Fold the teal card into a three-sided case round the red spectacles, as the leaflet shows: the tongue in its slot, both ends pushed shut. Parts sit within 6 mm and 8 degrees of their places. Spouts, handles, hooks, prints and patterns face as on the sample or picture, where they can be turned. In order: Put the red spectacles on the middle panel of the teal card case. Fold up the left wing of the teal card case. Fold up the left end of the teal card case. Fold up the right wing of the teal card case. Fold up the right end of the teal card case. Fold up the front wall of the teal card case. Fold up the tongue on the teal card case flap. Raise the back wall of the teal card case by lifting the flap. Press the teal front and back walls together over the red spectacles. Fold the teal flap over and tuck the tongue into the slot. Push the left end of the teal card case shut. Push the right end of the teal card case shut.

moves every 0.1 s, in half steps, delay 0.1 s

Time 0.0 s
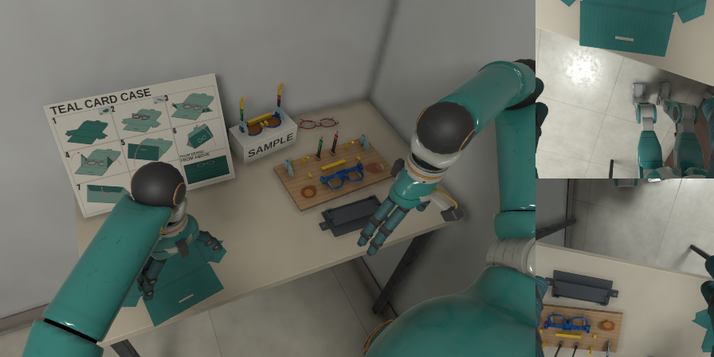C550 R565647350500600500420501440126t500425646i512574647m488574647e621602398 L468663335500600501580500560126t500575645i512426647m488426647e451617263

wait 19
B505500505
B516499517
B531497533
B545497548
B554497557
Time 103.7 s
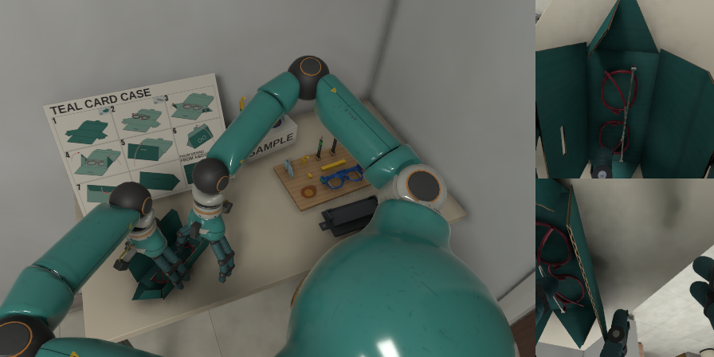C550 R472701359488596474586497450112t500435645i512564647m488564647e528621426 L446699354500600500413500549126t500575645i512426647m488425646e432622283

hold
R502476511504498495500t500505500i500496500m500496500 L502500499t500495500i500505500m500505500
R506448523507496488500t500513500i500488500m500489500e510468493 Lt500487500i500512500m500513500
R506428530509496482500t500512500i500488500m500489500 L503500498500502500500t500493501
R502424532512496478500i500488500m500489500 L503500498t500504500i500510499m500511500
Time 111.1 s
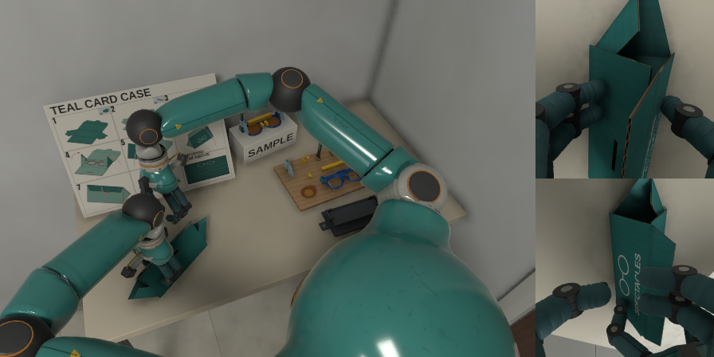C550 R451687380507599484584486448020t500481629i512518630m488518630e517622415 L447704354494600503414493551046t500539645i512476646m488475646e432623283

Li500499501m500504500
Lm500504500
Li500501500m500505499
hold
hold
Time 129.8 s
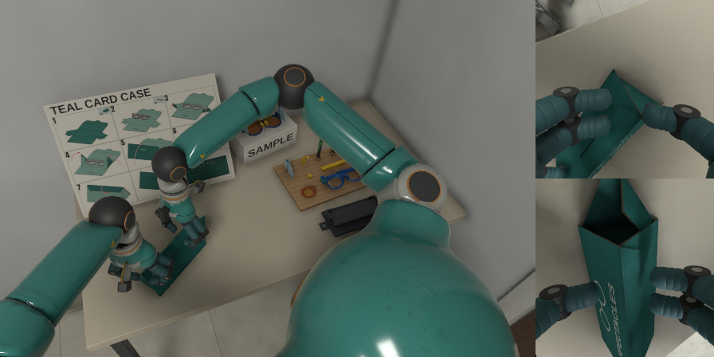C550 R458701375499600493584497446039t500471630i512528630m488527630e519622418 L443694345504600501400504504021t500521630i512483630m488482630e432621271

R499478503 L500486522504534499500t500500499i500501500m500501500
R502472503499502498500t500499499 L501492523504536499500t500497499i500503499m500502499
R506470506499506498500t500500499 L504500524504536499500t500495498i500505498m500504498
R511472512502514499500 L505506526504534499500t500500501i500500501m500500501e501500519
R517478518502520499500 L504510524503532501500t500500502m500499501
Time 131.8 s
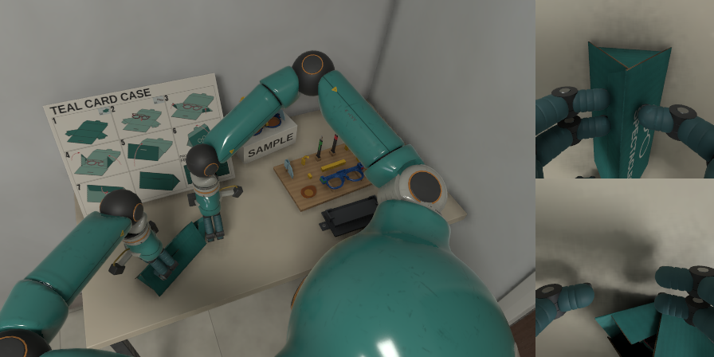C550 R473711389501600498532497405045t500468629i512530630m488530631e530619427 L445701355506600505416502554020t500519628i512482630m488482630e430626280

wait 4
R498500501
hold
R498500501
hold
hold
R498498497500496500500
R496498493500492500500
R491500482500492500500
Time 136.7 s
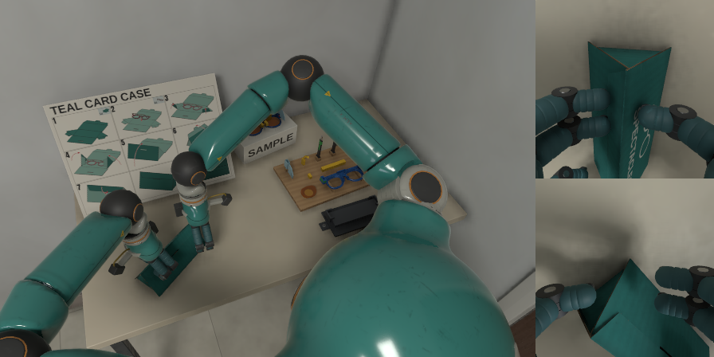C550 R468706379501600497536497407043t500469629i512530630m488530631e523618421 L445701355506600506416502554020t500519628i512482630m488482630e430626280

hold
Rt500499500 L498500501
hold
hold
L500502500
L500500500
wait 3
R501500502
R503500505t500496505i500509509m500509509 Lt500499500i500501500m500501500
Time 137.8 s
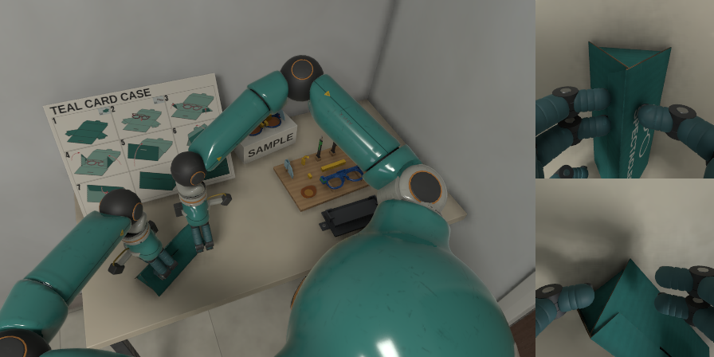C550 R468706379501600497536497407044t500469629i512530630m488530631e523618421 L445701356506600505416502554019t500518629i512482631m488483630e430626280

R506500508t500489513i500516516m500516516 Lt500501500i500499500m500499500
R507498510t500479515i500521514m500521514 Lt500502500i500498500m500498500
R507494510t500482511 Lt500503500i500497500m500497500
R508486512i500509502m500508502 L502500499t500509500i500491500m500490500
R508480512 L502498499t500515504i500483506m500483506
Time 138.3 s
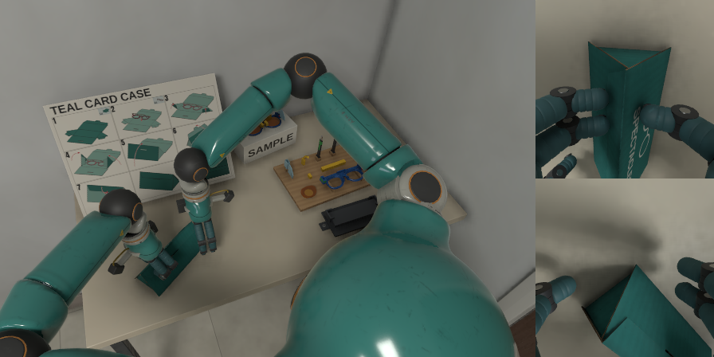C550 R469705381501600497536497407086t500448645i512552646m488552646e525618422 L444701356506600505416502554024t500521629i512480631m488480630e430626280

R508474512i500502500m500502500 L502496499t500517511i500481515m500480515
R508466512t500498499 L500494500t500526516i500477514m500477514
R507462510t500498500 L500492500t500522512i500484508
R507458510 L500492500i500487503m500487503
R506454508 L500490500
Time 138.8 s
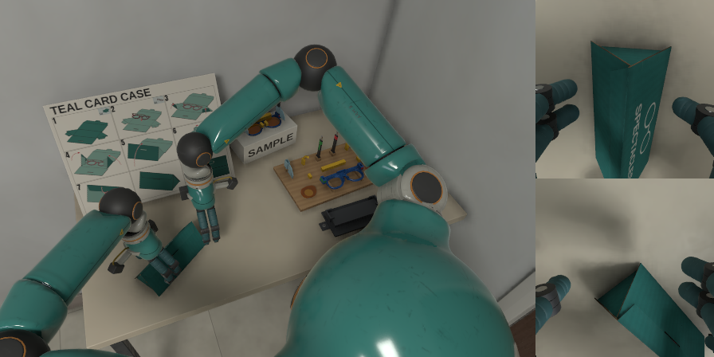C550 R471697384501600497536497407092t500445645i512554646m488554646e530614424 L445700355506600505416502554082t500552645i512452646m488452646e430626280

R506450506 L500486500
R506448506 L500480500
R504450507 L499478498
R504450507 L499478498
R504452507 L499478498
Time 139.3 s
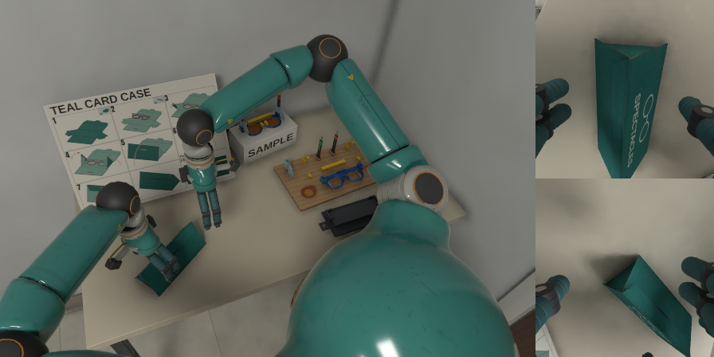C550 R472682386501600497535497406093t500444646i512554646m488554646e536608425 L445694355506600505416502554091t500555646i512446647m488446646e431623279

R504456507500498500500e515480497 L497476495
R503460505e514480496 L493474490
R502476503 L490474485
L488474482
L487474480
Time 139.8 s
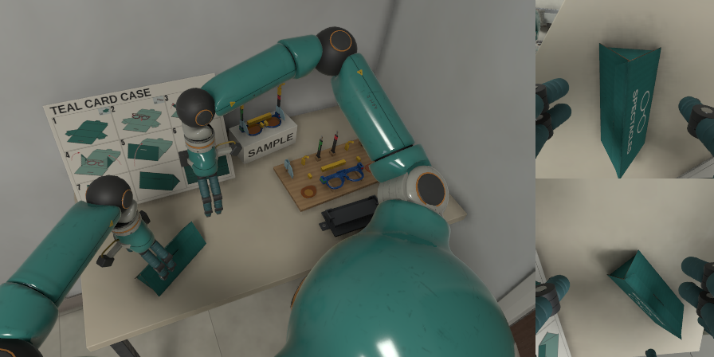C550 R473674388501600497536497407093t500444646i512554646m488554646e538604424 L443688353506600505416502553091t500555646i512446647m488446646e431621276

L486474478
L484474477
L486474478
L486474478
L485474481
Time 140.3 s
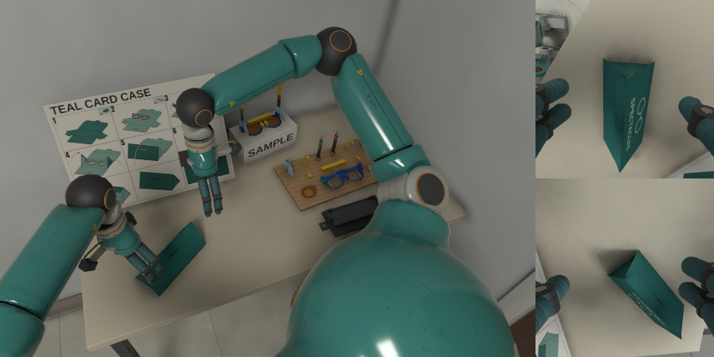C550 R473674387501600497536497407093t500444646i512554646m488554646e538604424 L439680346506600505416502554091t500555646i512446647m488446646e432619268

L487478480
L489482483
L493488490
hold
hold
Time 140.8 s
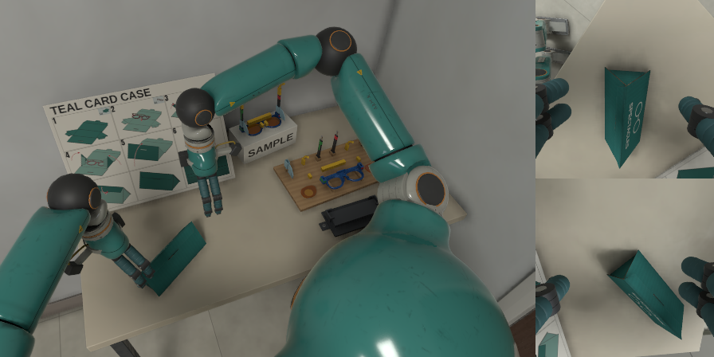C550 R473674387501600497536497407093t500444646i512554646m488554646e538604424 L436676343506600505416502554091t500555646i512446647m488446646e433618265

hold
hold
hold
hold
hold
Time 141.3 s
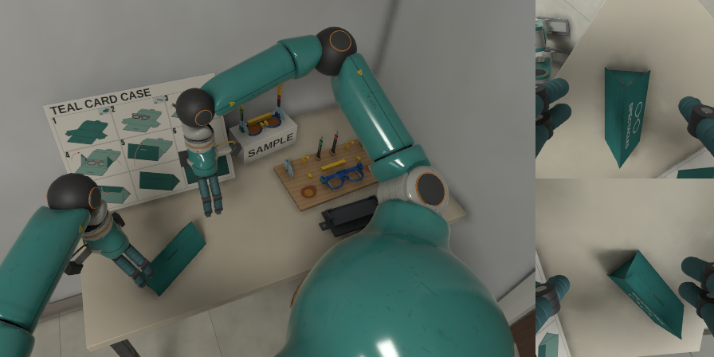C550 R473674387501600497536497407093t500444646i512554646m488554646e538604424 L436676343506600505416502554091t500555646i512446647m488446646e433618265

hold
hold
hold
hold
hold
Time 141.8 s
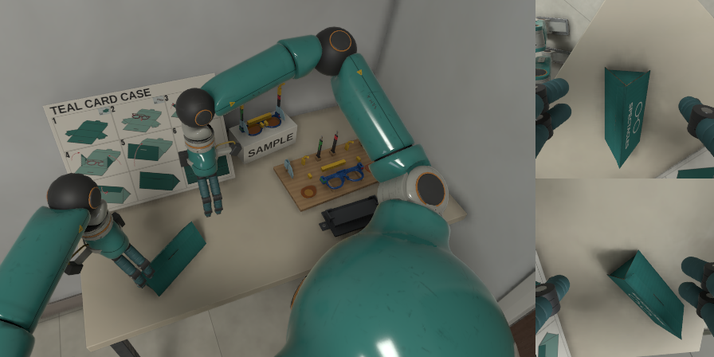C550 R473674387501600497536497407093t500444646i512554646m488554646e538604424 L436676343506600505416502554091t500555646i512446647m488446646e433618265

done
